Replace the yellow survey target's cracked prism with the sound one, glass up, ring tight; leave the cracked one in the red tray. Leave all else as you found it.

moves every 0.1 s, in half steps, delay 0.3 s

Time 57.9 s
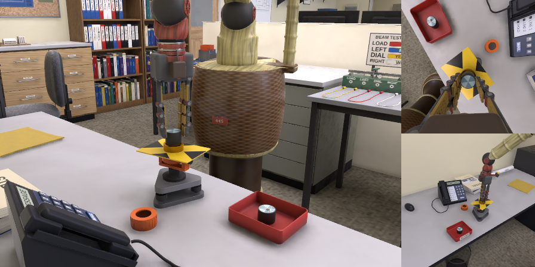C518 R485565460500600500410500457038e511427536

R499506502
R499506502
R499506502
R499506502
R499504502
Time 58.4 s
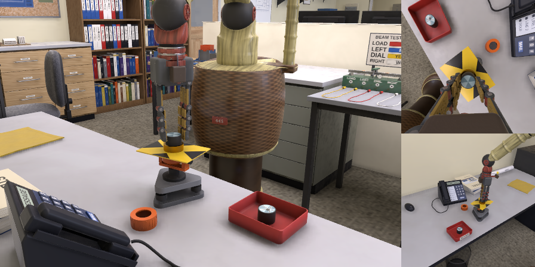C518 R484567460500600500410500457038e510428535

R501502502
R501502502
hold
hold
R499496502
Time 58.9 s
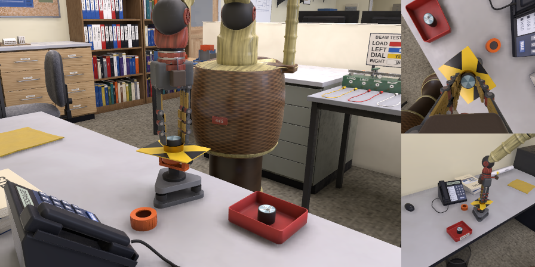C518 R484569460500600500410500457038e510429535

hold
hold
hold
R501498502500500500532
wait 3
R499496502
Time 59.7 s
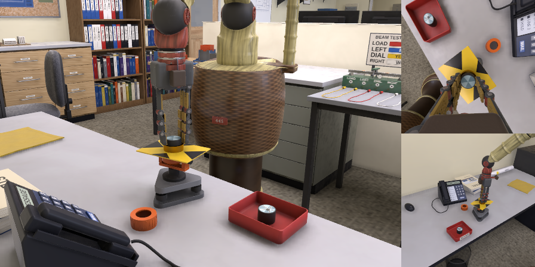C518 R484569460500600500410500457038e510429534

hold
hold
hold
hold
hold
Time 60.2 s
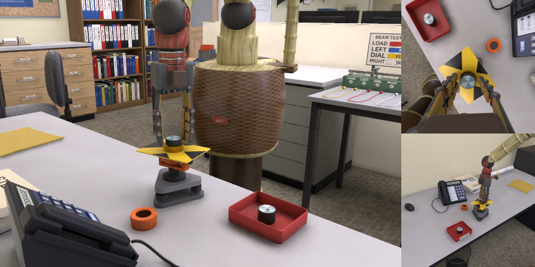C518 R484569460500600500410500457059e510429534

hold
R499490502
R499480504
R499470502
R498462499
R494452487500496500500
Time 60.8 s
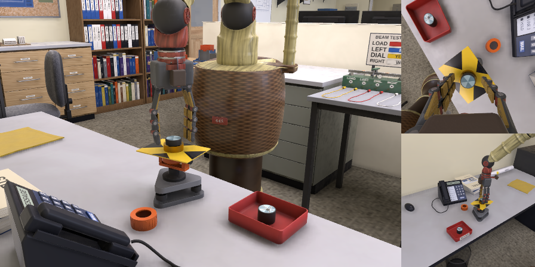C518 R484568460500600500410500457070e510429535

R484454467500490500500
R473472439500488500500
R463500421502490499500
R462526417500490500500
R464544423498490501500
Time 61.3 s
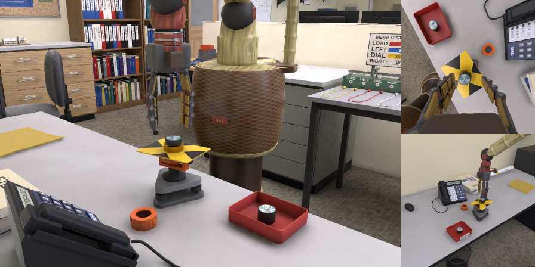C518 R482558455500600500412499453070e510426536

R469556432498490501500
R474566441498490501500
R477580453498490501500
R483586463496490501500
R489588478496490499500
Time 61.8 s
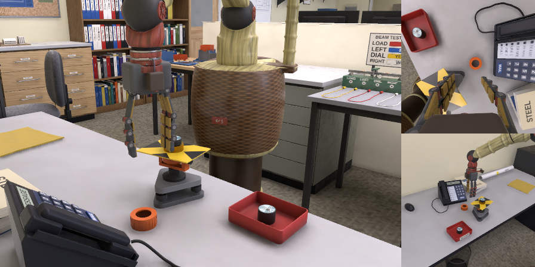C518 R473568433500600501417501445070e504445521

R495580489496490501500
R498564499496490501500
R501540504498490501500
R499516504
hold
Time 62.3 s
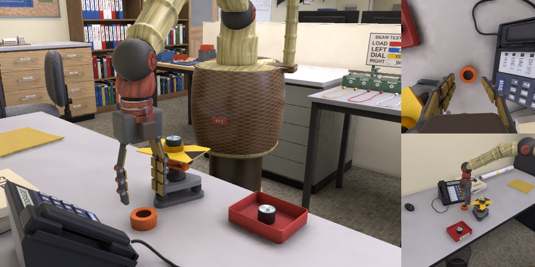C518 R470591426500600501422501437070e501467512

hold
hold
R499516504
R499534502
R499544502
R498536501498500501500
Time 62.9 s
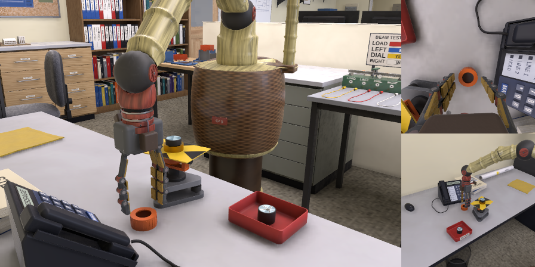C518 R470595426500600501424500435070e500471511

R499518504
R502502506
hold
hold
R499496502500500500476
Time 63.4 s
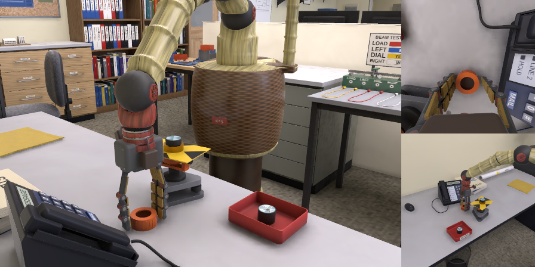C518 R469605426500600500424500435070e500478510

hold
R499496502
hold
hold
hold
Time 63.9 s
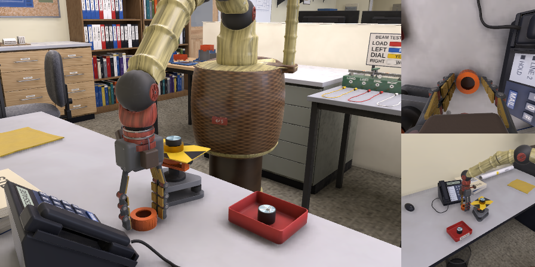C518 R470604426500600500424500435070e500478510

hold
hold
hold
R501488502
R501476502
